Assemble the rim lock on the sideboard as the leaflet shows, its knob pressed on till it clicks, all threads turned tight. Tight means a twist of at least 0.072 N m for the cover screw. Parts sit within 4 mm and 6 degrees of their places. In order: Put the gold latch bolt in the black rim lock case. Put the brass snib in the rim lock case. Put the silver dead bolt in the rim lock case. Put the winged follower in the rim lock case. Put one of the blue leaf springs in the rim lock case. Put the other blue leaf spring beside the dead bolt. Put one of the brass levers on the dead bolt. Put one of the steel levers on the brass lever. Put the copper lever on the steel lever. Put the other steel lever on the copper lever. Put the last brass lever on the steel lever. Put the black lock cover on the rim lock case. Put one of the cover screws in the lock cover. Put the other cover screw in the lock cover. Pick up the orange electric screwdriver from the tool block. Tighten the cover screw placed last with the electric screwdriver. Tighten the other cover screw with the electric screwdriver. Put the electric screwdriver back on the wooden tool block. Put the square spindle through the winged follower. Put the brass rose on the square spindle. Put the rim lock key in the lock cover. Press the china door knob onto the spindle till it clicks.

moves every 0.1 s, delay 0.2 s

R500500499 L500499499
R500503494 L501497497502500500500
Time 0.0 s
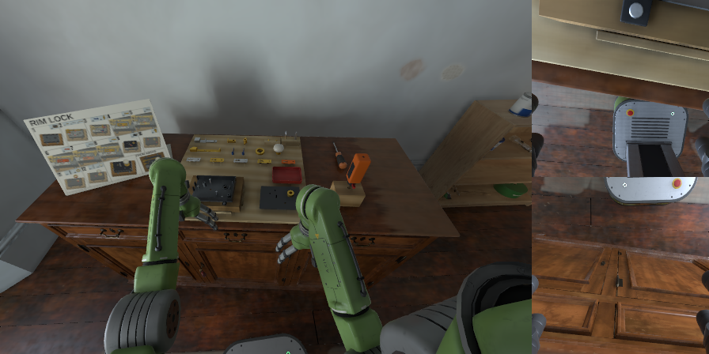C547 R529656316500600500401500488126t518426647i518574647m482574647r482426647e549620246 L439656340500600500599500512126t518574647i518426647m482426647r482574647e447613266

R499508486500501500500 L503494493504500500500
R499516475 L506489487508500501500
R498523465500502500500 L509483481511500502500
R497528456500502500500 L511479476513500502500
R497531452500503500500 L513477474515500502500
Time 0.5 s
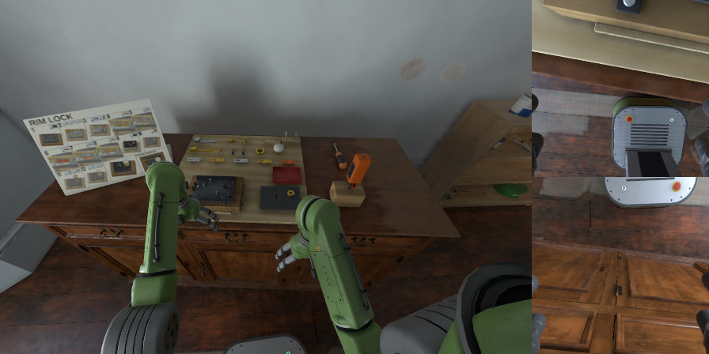C547 R529659311500600500401500489126t518426647i518574647m482574647r482426647e550623241 L440654337499600506599500512126t518574647i518426647m482426647r482574647e448614260

R497533452500503500500 L513476473516500502500
R497533452499503500500 L513476473516500502500
R497532453499502500500 L512477476515500501500
R497530456499502500500 L511480479514500501500
R498525464499502500500 L509485483511500501500
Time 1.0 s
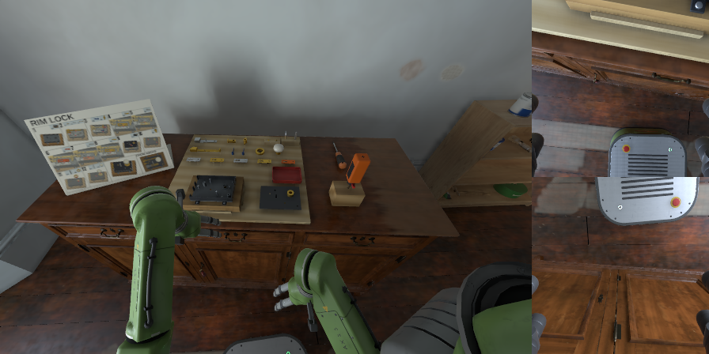C547 R527677286500600501400500494126t518426647i518574647m482574647r482426647e562634223 L446641325495593536599501512126t518574647i518426647m482426647r482574647e450619238

R499518474499502501500 L506489487508500501500
R499510485 L503494493
R499504494 L501498498501500500500
hold
Re499499499 Le501521515
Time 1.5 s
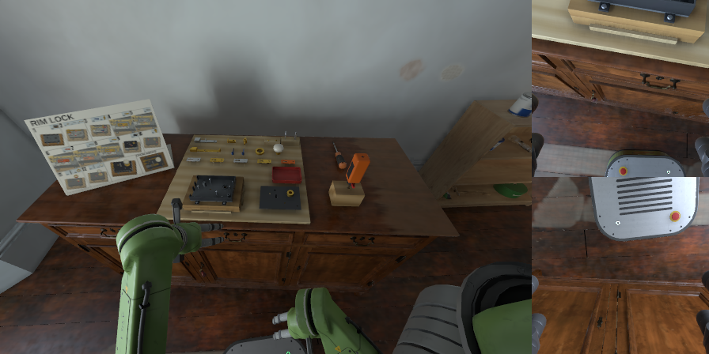C547 R525687272500600500400500497126t518426647i518574647m482574647r482426647e579634218 L450634318494587550599500512126t518574647i518426647m482426647r482574647e448622224

R500500500
hold
hold
hold
B503502498
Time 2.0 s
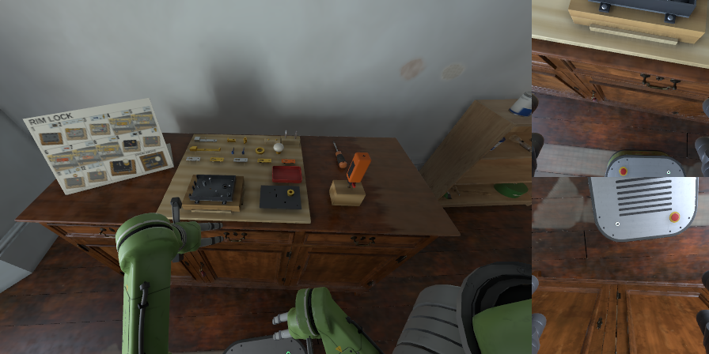C547 R526686272500600500400500497126t518426647i518574647m482574647r482426647e579632217 L450633318494587550599500512126t518574647i518426647m482426647r482574647e449626227

B512507495
B524515489
B536522484
B546527480
B552531477
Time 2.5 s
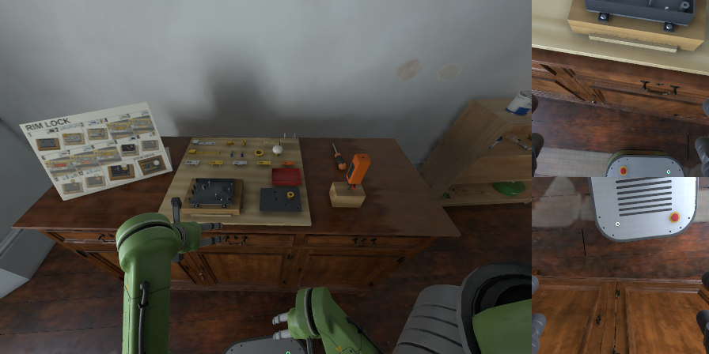C547 R525686273499600501400499497126t518426647i518574647m482574647r482426647e578632219 L449632320494586550599501512126t518574647i518426647m482426647r482574647e448626228

B555533475
B556533475
B552530477
B546527479
B537522483
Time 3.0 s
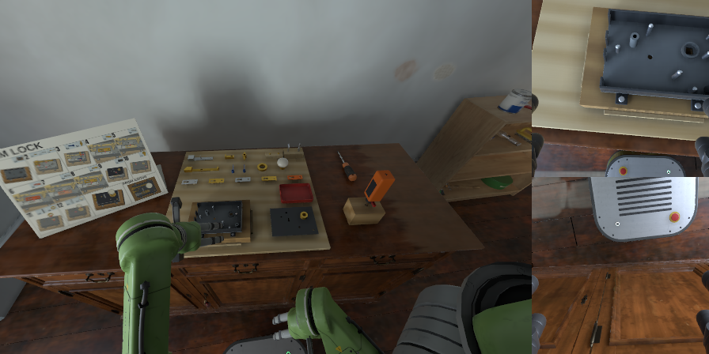C547 R526686272500600500400500497126t518426647i518574647m482574647r482426647e580632216 L450633318494587549599500512126t518574647i518426647m482426647r482574647e450626227

B527516488
B514509494
hold
hold
L503498496
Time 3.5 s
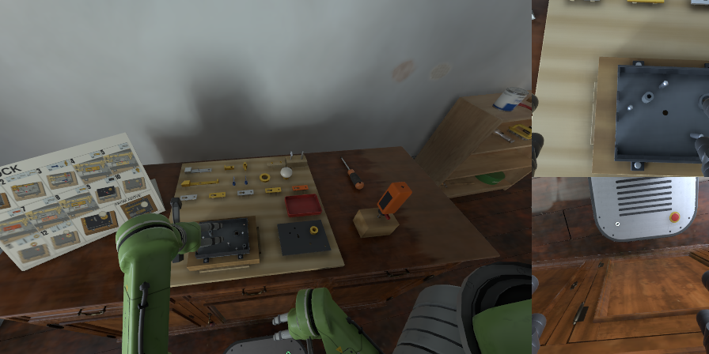C547 R526686271500600499400500497126t518426647i518574647m482574647r482426647e581632215 L450634317494587549599500512126t518574647i518426647m482426647r482574647e450626225

hold
hold
hold
hold
hold
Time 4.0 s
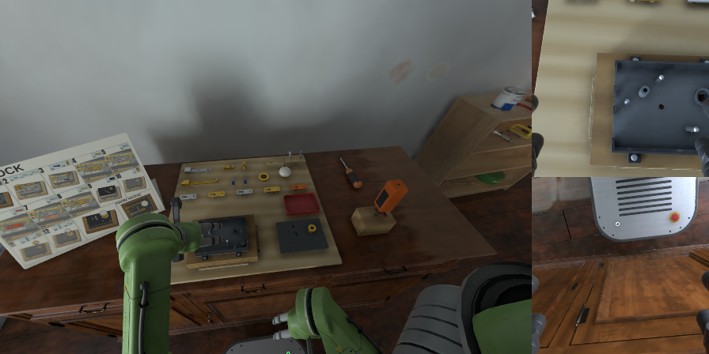C547 R526686272500600500400500497126t518426647i518574647m482574647r482426647e579632217 L450633318494587549599500512126t518574647i518426647m482426647r482574647e449626227

hold
R501499499 L501498499
R500494500e500495500 L500494500e500495500
R499488500e500488500 L499489500e500488500
R499485500e500484500 L499486500e500485499
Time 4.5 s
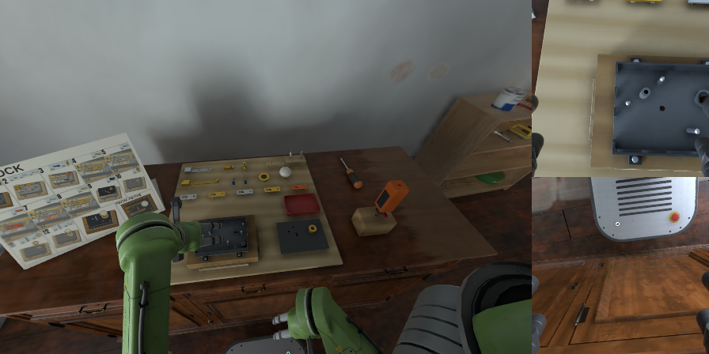C547 R526685272500600500400500497126t518426647i518574647m482574647r482426647e579632217 L450633319494587549599500512126t518574647i518426647m482426647r482574647e449626228

R500489500e500488500 L500489500e500489499
hold
hold
hold
R500500500
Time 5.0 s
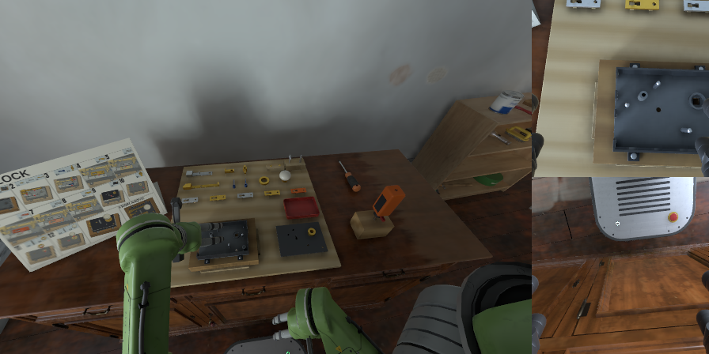C547 R526686272500600500400500497126t518426647i518574647m482574647r482426647e579632217 L450633318494587549599500512126t518574647i518426647m482426647r482574647e449626227

hold
Lt500501499i500499499m500499499r500501499
Lt500508496i500492496m500492496r500508496
Lt500517489i500482490m500482490r500518490
Lt500523484i500476485m500476485r500524485
Lt500520485i500480486m500480486r500520486
Lt500510491
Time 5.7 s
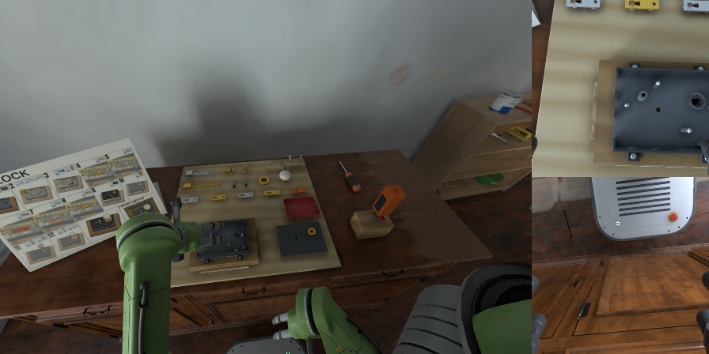C547 R526686272500600500400500497126t518426647i518574647m482574647r482426647e579632217 L450633318494587549599500512126t518583642i518418643m482418643r482582643e449626227

hold
hold
hold
L498502508t500495504i500506504m500506504r500494504
L495504517t500489509i500512508m500512508r500488508
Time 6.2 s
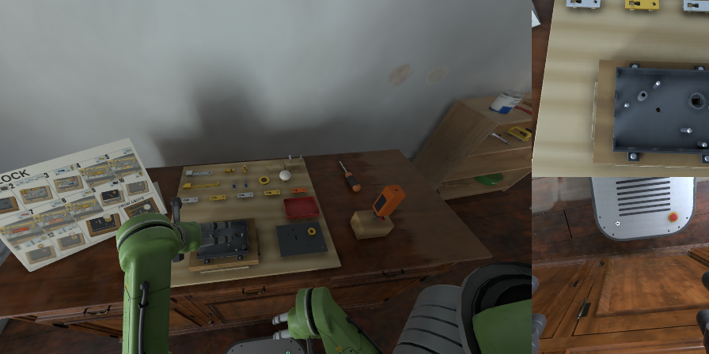C547 R526686272500600500400500497126t518426647i518574647m482574647r482426647e579632217 L450633318494587549599500512126t518601627i518399629m482399629r482601629e449626227

L493506529t500488509i500513508m500513508r500487508
L491508538t500497502i500503502m500503502r500497502
L489509545500499500500t500486508i500521509m500521509r500479509
L488510549501499500500t500498502i500503502m500503502r500497502
Re500499500 L488511550t500499501e498505543
